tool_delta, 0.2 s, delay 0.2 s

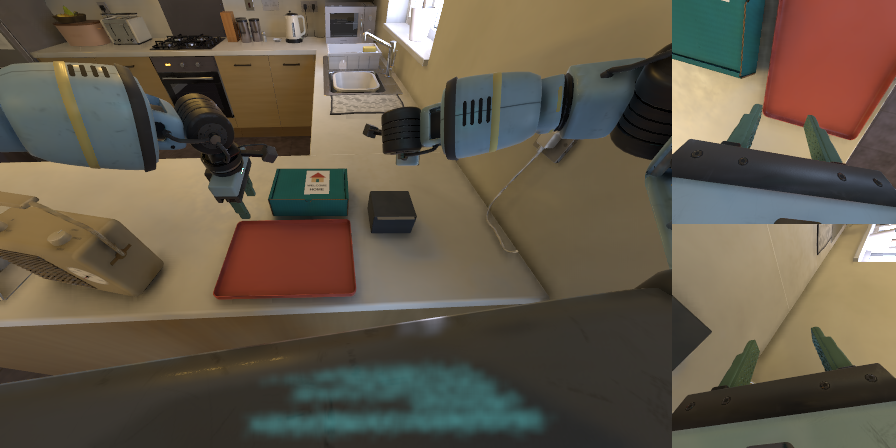R 205 305 545, 42 52 74, 0 -82 58, 70. L -212 371 390, -1 99 17, 1 17 -99, 57. Base. Head -8 49. Camera 525, 0 75 66, 100 0 0

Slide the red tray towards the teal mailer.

L435509438501500502513 B500500500 E501500
